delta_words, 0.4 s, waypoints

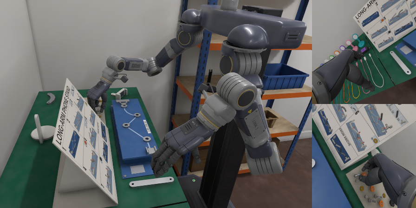R -236 538 914, -1 100 0, -71 0 -70, 6, tips 15 32 125, 16 61 125, 6 44 75, -10 40 67, -21 39 60. L 81 406 445, 0 100 0, 97 0 26, 96, tips 15 12 123, 21 -106 124, 4 -106 125, -13 -107 122, -28 -104 102. Base. Camera 613, 3 47 88, 100 -6 0

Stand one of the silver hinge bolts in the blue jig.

R left 3 down 26 away 3 tipaway 0 close 1t500500500i500500500m500500500l500500500 L right 0 B500500500
